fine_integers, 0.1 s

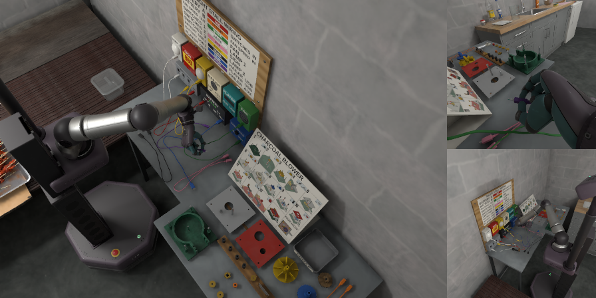R 492 -285 130, 28 -65 -70, -90 -44 5, 0, tips 15 36 106, 19 56 109, 7 45 63, -10 43 56, -22 42 51. Base. Camera 27 -1000 1634, 32 39 -87, 79 -61 1
49249,-28518,12966,21793,-13251,8666,0,1527,3593,10570,1875,5580,10928,656,4489,6288,-1020,4264,5589,-2183,4165,5114,0,0,0

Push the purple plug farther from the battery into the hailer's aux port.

52282,-24566,16198,22467,-11233,10133,0,1873,4835,9886,2091,4215,10067,658,4493,6282,-1064,4214,5582,-2142,4165,5123,-4,1,-2
